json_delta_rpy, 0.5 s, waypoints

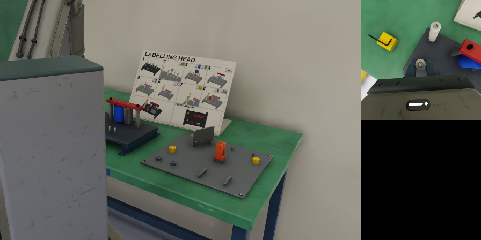R 542 -333 84, 44 -29 -85, -56 -83 0, 23. Base. Camera -563 118 497, 72 -60 -36, -62 -78 5

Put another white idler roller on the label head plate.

{"arm": {"position": {"x": -0.6, "y": 0.2, "z": -6.3}, "rotation": {"roll": -0.2, "pitch": -0.2, "yaw": 0.0}, "grip": 0.36}, "base": {"forward": 0.1, "left": -0.1, "turn_left": 0.0}}
